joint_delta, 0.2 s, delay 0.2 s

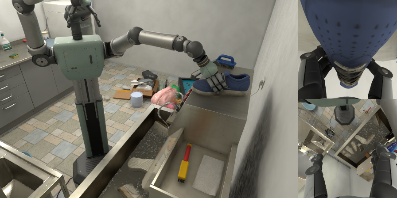R joints 163 3 -118 66 44 115 -168, 334 50 1055, 0 0 -100, 0 100 0, 126, tips 0 -75 145, 23 74 147, 0 74 147, -23 74 147. L joints 124 10 136 43 7 54 137, 726 653 809, 23 60 -76, -91 40 4, 64, tips 0 46 144, 23 -43 147, 0 -35 146, -23 -32 146. Torso joints 905. Camera 1465 24 1298, -79 27 -54, 31 95 1

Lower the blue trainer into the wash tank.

R503503501506501498502500 L605431472667524443467485t500464492i500520498m500521495r500520495
